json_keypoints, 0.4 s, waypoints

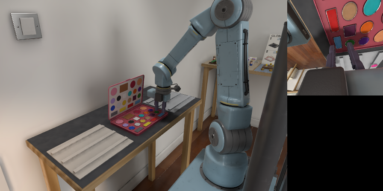R 369 -41 37, 2 0 -100, 100 1 2, 28. Camera -72 631 441, 59 -71 -38, -77 -63 -1
{"arm": {"points": [366.7, -40.4, 156.9, 344.8, -41.2, 36.5, 392.8, -40.6, 37.3]}}

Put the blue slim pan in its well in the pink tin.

{"arm": {"points": [388.0, -28.8, 235.5, 362.2, -25.8, 114.5, 422.5, -29.8, 116.7]}}
